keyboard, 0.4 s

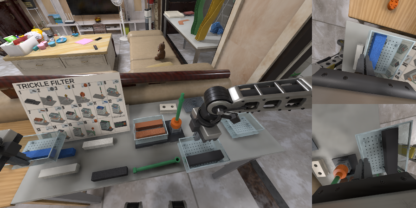R 163 430 216, 0 100 0, 19 0 -98, 3. L -455 431 124, 0 100 0, -17 0 98, 3. Base. Camera 1311, 0 74 68, 100 0 0

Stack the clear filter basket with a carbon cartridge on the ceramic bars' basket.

R> a89 r20 w5 x2 L> x3
